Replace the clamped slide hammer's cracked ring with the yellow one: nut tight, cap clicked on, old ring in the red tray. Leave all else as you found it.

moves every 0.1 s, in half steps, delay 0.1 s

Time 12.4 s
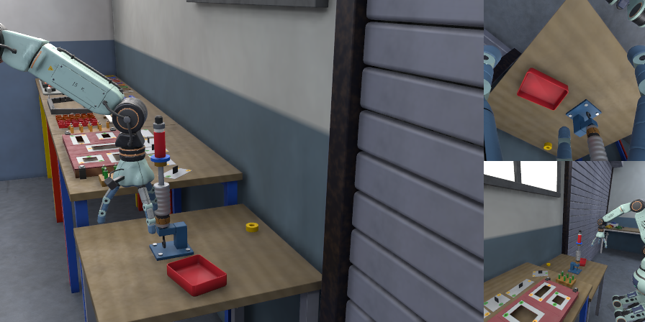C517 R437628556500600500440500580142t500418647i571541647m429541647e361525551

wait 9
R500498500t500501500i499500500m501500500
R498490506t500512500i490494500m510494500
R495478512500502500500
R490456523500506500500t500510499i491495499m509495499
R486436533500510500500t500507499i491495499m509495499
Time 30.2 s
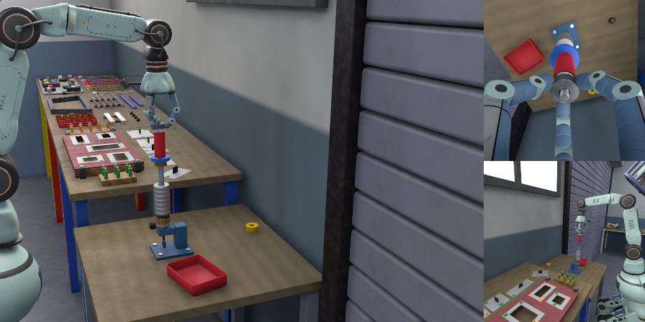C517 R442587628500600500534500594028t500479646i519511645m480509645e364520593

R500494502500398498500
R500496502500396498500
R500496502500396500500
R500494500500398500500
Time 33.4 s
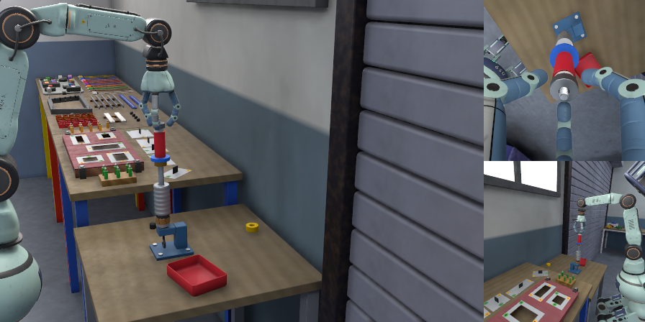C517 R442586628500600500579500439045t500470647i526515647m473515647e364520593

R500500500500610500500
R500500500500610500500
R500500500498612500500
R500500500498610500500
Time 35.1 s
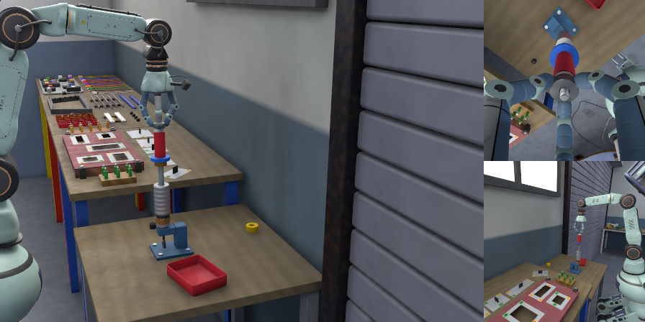C517 R442586628500600500424500435028t500478645i519511645m481511646e364520593

R500498502500390500500t500513494i483489491m519490490
R500498500500390500500t500512495i484489492m519492491
R500498500500388500500i485489492m518492491
R500498500502390500500t500511495i486490492
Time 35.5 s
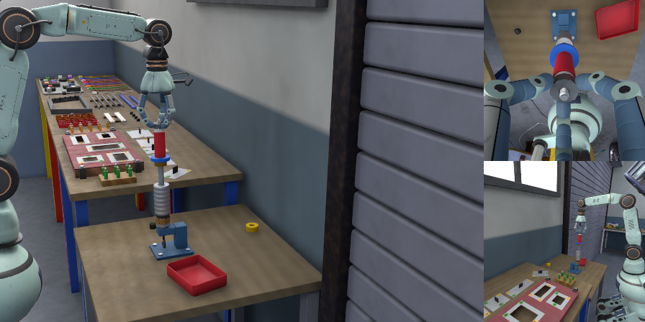C517 R442586628500600500494500400028t500478645i518512646m480510646e364520593

R500498500502390500500m517493492
R500498500500390500500
R500498500500390500500
R500498500500388500500t500511496i487490493
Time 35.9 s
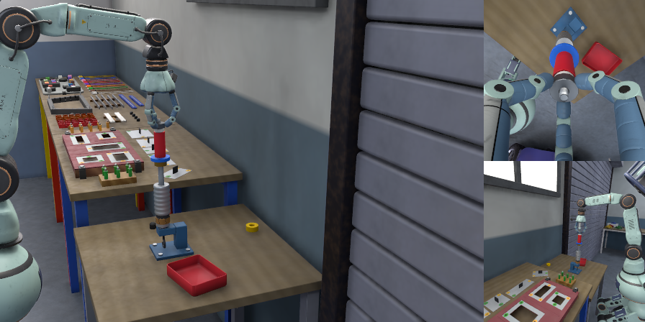C517 R442586628500600500570500428028t500478646i518511646m480510646e364520593

R500498500502390500500
R500498500502390500500m516494492
R500498500500388500500
R500498500500390500500
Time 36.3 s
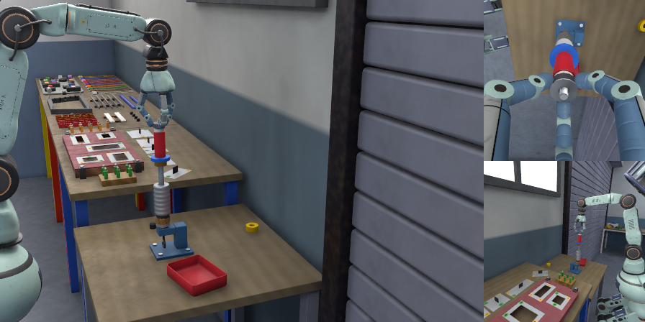C517 R442586628500600500600500503028t500477646i519511646m480510646e364520593

R500498500500388500500
R500498500500390500500
R500498500500392500500
R500500500500392500500
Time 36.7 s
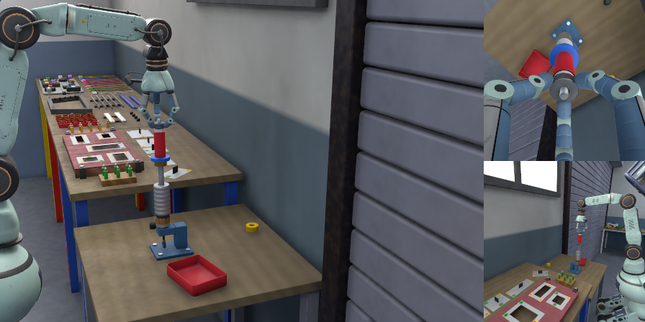C517 R442586628500600500565500576028t500477646i519511646m481511646e364520593

R500498500500388500500
R500498500500388500500
R500500500502390500500
R500498500502390500500
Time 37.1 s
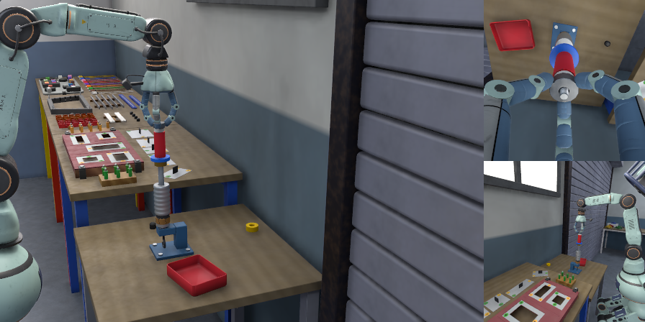C517 R442586628500600500488500599028t500477646i519511646m481511646e364520593

R500498500500388500500
R500500500500390500500
R500498500500390500500
R500498500502390500500
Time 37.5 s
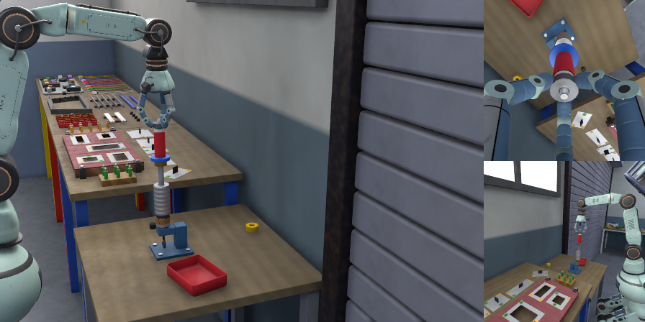C517 R442586628500600500419500558028t500478646i519511646m481511646e364520593

R500498500502388500500
R500498500500398500500t500509496i489493495m512495495
R500500502500438498500t500503499i496498499m504498499
R500500500500488500500t500499500i501500500m499500500
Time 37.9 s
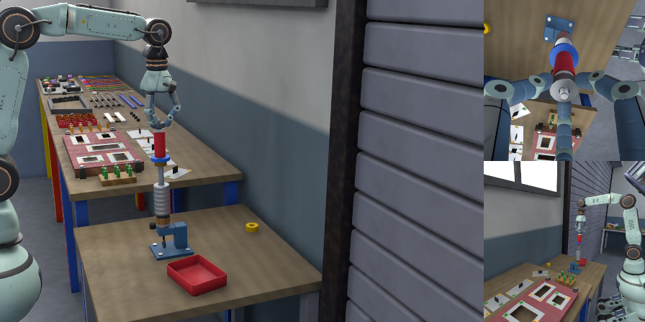C517 R442586628500600500401500485029t500478646i519511646m481511646e364520593

R500500500500544500500t500496500i502501500m497501500
R500500500500588500500t500495500i504502500m496503500
R500500500500608500500t500494500i506504500m494504500
R500500500500612500500m496503500
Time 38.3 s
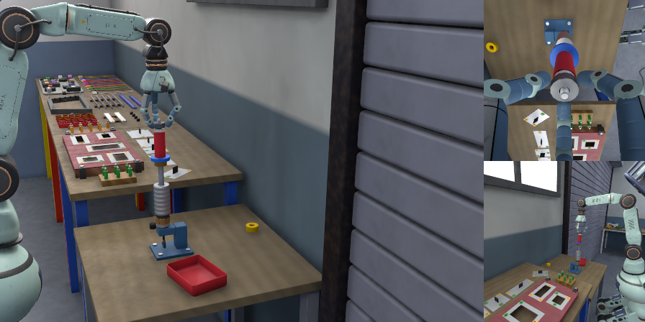C517 R442586628500600500403500526037t500473646i523513646m477513646e363520593

R500500500500610500500i503502500
R500500500500610500500
R500500500500610500500
R500500500500610500500
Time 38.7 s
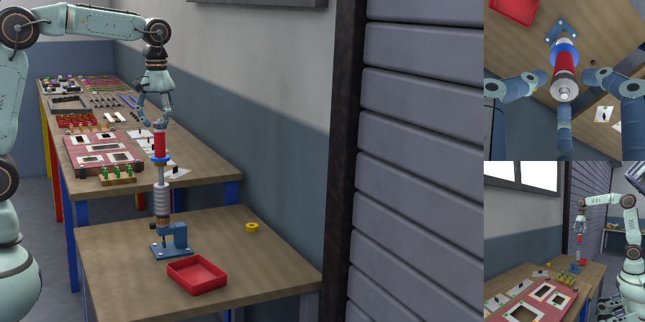C517 R442586628500600500454500589045t500470646i527515647m474515646e363520593

R500500500500610500500
R500500500500608500500
R500500500500610502500
R500500500500612502500
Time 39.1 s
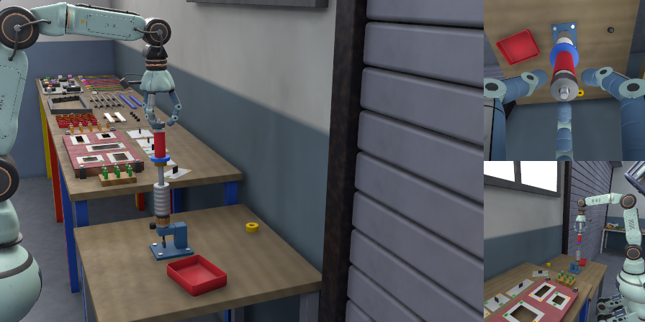C517 R442586628500600500534500594045t500470646i527515647m474515646e363520593

R500500500500612500500
R500500500500610500500
R500500500500612500500
R500500500500610500500
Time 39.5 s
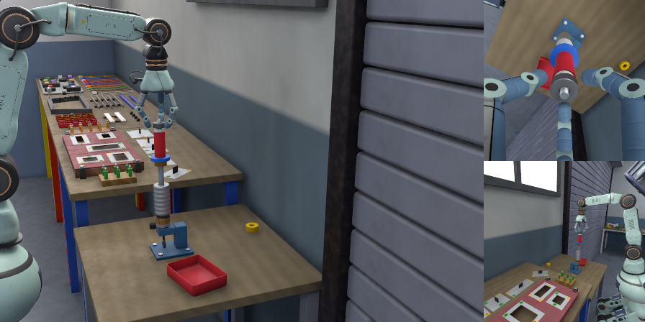C517 R442586628500600500593500537045t500470646i527515647m474515646e363520593

R500500500500608500500
R500500500500610500500
R500500500498612500500
R500500500498610500500
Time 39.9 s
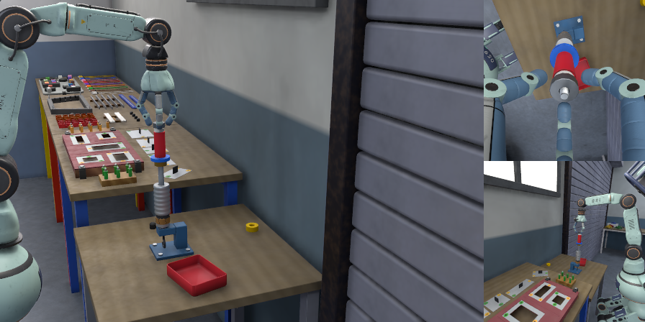C517 R442586628500600500590500457045t500470646i527515647m474515646e363520593

R500500500500612500500
R500500500500610500500
R500500500500610500500
R500500500500608500500
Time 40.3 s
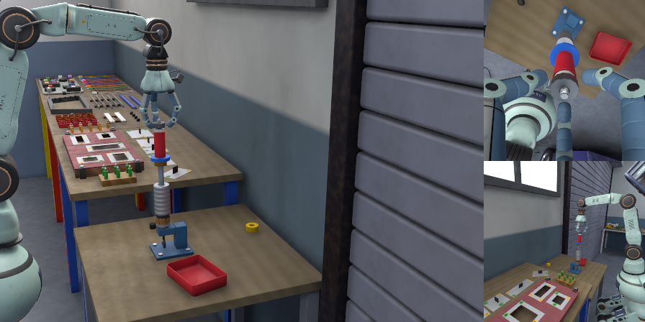C517 R442586628500600500529500404045t500470646i527515647m474515646e364520593

R500500500500612500500
R500500500500610500500
R500500500498610500500t500503499i495497498m504498499
R500500500498604500500t500504500i496498500m503498500
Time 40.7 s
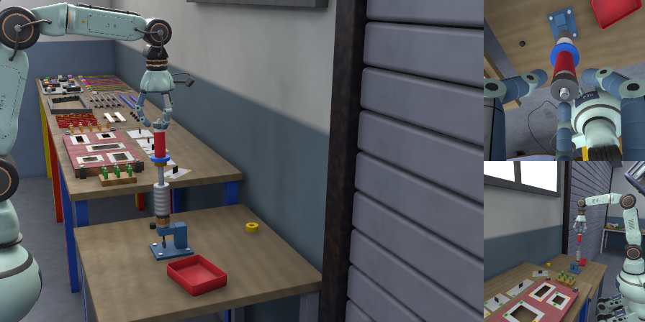C517 R442586628500600500448500414045t500470646i526515646m474515646e364520593

R500500500500560500500t500509501m503498501
Rt500503501i497499501m502499501
Rt500504500i496498500m503498500
Rt500500499i496498500m504498500
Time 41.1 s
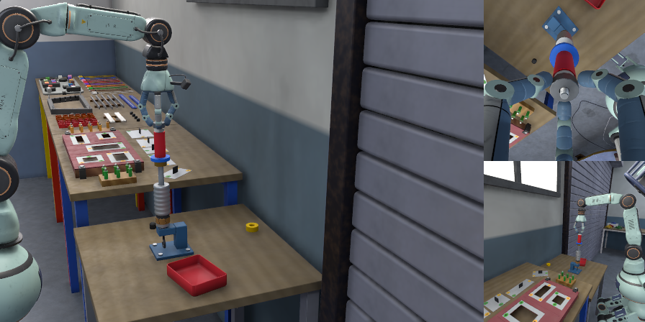C517 R442586628500600500421500439035t500476647i522513647m477513647e364520593

Rt500504499i497498499m503498499
Rt500508498i493496497m507496497
Rt500511497i490494495m510494495
Ri490494495
Rt500509496
R498502500
hold
Ri489494495m510494495
Rt500511495i488493494m511493494
Rt500512495i486492493m513492494
R500500500500476500500i485492493
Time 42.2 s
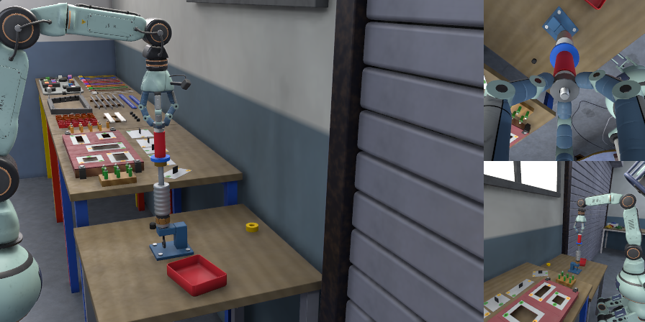C517 R442586628500600500421500439029t500478646i520511646m481511645e364520593

R500500500500432500500m513492494
R498500500500402500500t500510496i489493495m511494495
R498500500500392500500t500509497i491493496m510496496
R498500500500390500500t500510496i490492495m512495495
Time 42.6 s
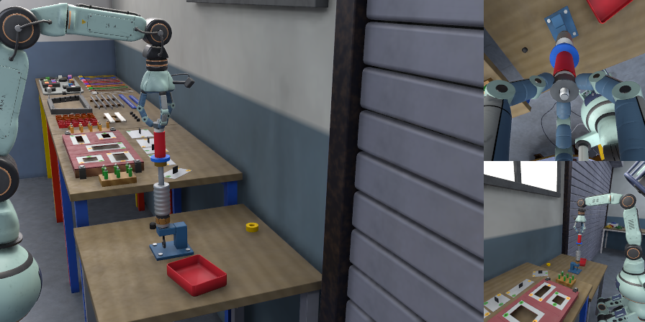C517 R442586628500600500454500411028t500478646i519512646m480510646e364520593

R498500500500388500500t500512495i488491494m514494494
R500500500500390500500i487491493
R500500500500390500500
R500500500502388500500
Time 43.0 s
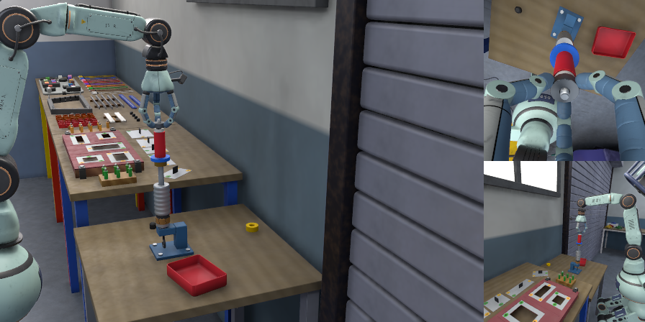C517 R442586628500600500534500406028t500478646i519512646m480511646e363520593

R500500500502390500500
R500500500500392500500
R500500500500390500500
R500500500500388500500
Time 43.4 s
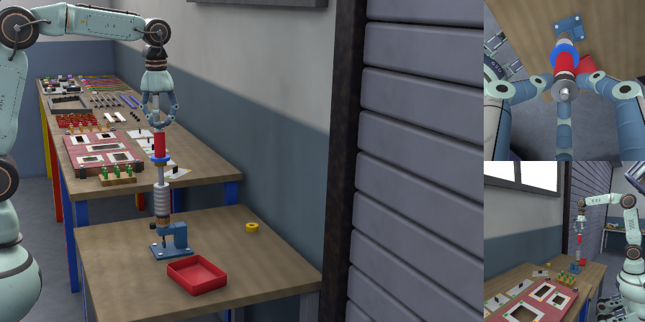C517 R442586628500600500593500462028t500479646i519512646m480511646e363520593

R500500500500390500500
R500500500500390500500
R500500500500392500500
R500500500500390500500i488490493m515494493
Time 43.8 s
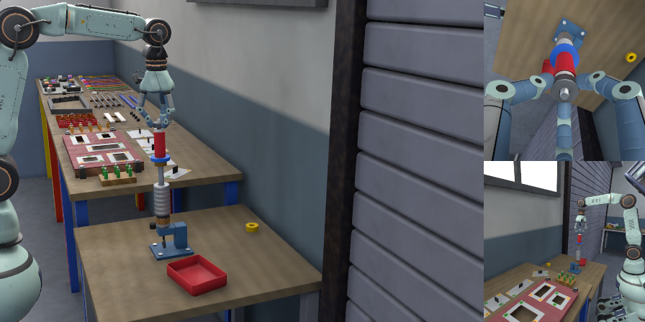C517 R442586628500600500590500544028t500478646i519512646m480511646e363520593

R500500500500390500500
R500500500500390500500
R500500500500392500500
R500500502500388500500
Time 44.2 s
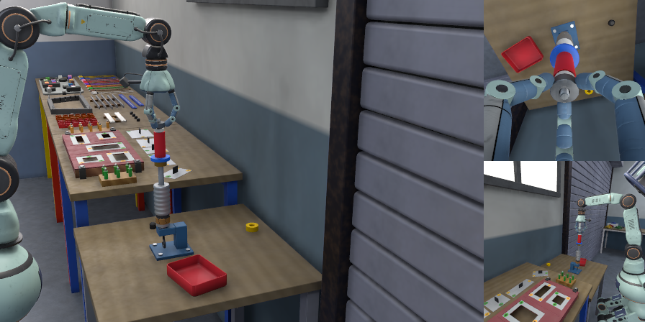C517 R442586628500600500529500596028t500478646i519512646m480511645e363520593

R500500502500388500500
R500500500500390500500
R500500500502390500500
R500500500502392500500
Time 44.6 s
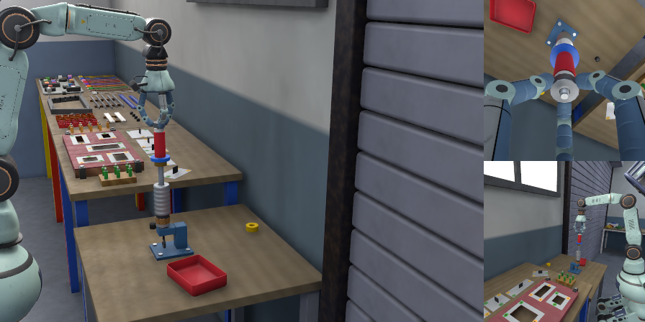C517 R442586628500600500448500585028t500478646i519511646m481511645e363520593

R500500500500388500500
R498500502500390500500
R498500502500390500500
R498500500500414500500t500506497i494495497m507497497
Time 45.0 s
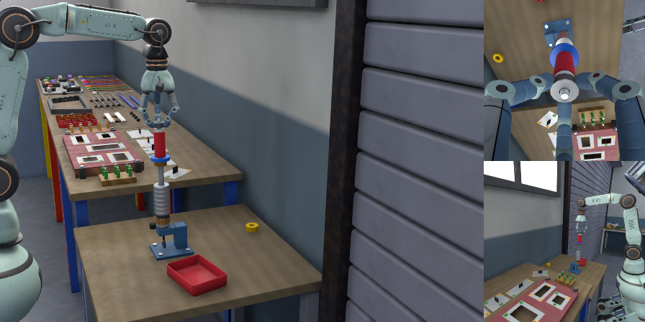C517 R442586628500600500402500521028t500478646i519511646m481511645e363520593

R500500500500460500500t500501500i499500500m500500501
R500500500500516500500t500498500i502501500m498501500
R500500500500570500500t500496500i503502500m497502500
R500500500500600500500t500493500i505503500m494503500
